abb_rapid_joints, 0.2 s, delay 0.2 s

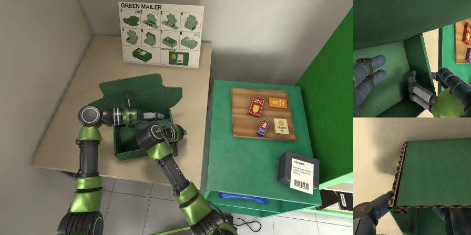R joints -22 12 98 -50 -103 -76, 579 -136 31, 36 -6 -93, -1 100 -7, 4, tips 0 -12 144, 12 10 143, -12 8 145. L joints -9 24 84 76 -87 86, 630 -60 128, 23 -63 -74, -33 -77 55, 74, tips 0 47 145, 12 -45 147, -12 -45 147. Torso joints 511. Base. Camera 200 -101 859, 49 -7 -87, -20 -98 -4
T_ROB_R: MoveAbsJ [-22.5,11.8,98.0,-50.0,-103.1,-75.8], vmax, fine, tool0;
T_ROB_R: g_MoveTo 4.0;
T_ROB_R: Set_thumb [0.0,-12.0,143.6];
T_ROB_R: Set_index [11.5,9.7,143.3];
T_ROB_R: Set_middle [-11.5,8.5,145.4];
T_ROB_L: MoveAbsJ [-9.2,24.1,83.8,76.0,-87.1,85.7], vmax, fine, tool0;
T_ROB_L: g_MoveTo 74.4;
T_ROB_L: Set_thumb [0.0,46.6,145.4];
T_ROB_L: Set_index [11.5,-44.8,146.7];
T_ROB_L: Set_middle [-11.5,-45.0,146.5];
Set_torso [511.0];
Set_base [0.0,0.0,0.0];

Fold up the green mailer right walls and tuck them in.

T_ROB_R: MoveAbsJ [-22.4,11.8,98.0,-50.0,-103.1,-75.8], vmax, fine, tool0;
T_ROB_R: g_MoveTo 0.0;
T_ROB_R: Set_thumb [0.0,1.9,137.6];
T_ROB_R: Set_index [11.5,-0.3,138.3];
T_ROB_R: Set_middle [-11.5,-7.6,137.4];
T_ROB_L: MoveAbsJ [-9.3,24.1,83.8,75.9,-87.1,85.6], vmax, fine, tool0;
T_ROB_L: g_MoveTo 74.6;
T_ROB_L: Set_thumb [0.0,46.3,145.4];
T_ROB_L: Set_index [11.5,-45.2,146.7];
T_ROB_L: Set_middle [-11.5,-45.4,146.5];
Set_base [5.9,-10.4,0.8];
